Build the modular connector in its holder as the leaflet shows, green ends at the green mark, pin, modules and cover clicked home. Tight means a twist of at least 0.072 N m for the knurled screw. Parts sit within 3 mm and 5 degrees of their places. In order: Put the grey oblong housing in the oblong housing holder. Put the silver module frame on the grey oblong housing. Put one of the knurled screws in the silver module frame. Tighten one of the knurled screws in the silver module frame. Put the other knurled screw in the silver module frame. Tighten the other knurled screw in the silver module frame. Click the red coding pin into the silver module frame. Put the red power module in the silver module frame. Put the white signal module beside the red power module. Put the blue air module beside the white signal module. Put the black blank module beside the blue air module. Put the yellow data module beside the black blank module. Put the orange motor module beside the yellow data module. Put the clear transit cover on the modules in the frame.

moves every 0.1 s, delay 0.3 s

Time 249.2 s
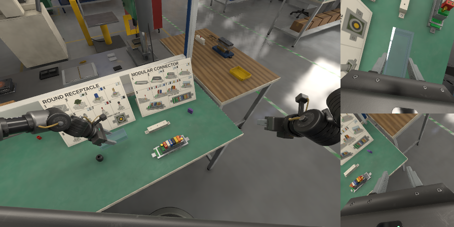C552 R595622340503579561600500494050e648542281 L428679353538590522550500414053e365580302 E503552

L556500501e534510525
L556499500500501500500
L556499500
L556499501500501500500
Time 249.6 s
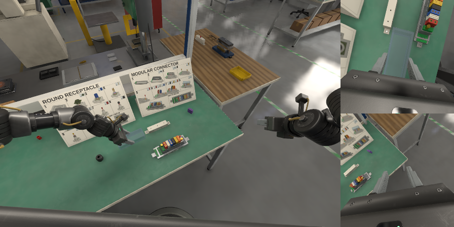C552 R595623340503579561600500494050e648542281 L452679353538590521549500413053e378585311 E503552

L555499501500501500500
L552499501500502500500
L548499500
L543500500
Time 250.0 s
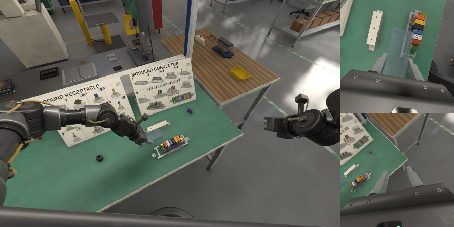C552 R595623340503579561600500494050e648542281 L473679353539590521547500412053e391589319 E503552

L537501500
L530502500
L524503500501501500500
L513503500
